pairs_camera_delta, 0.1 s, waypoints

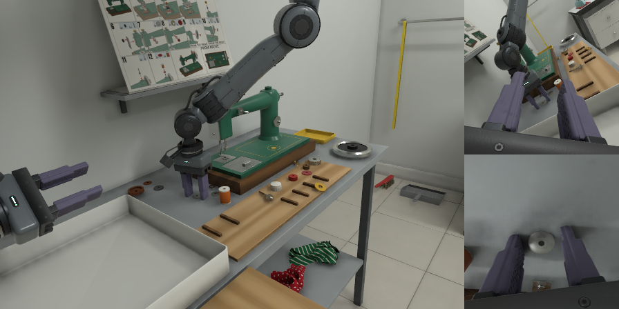R -102 111 936, 7 93 36, -88 -11 46, 42. L -243 45 546, 68 -31 67, 58 78 -22, 38. Base. Camera 449, -7 -93 -36

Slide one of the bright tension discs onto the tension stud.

R: position x=+0 y=+1 z=+0 grip=-5 | L: position x=+0 y=+0 z=+0 rotation rx=+0.1 ry=-0.1 rz=-0.1 | base forward=+0 left=+0 turn_left=+0.0
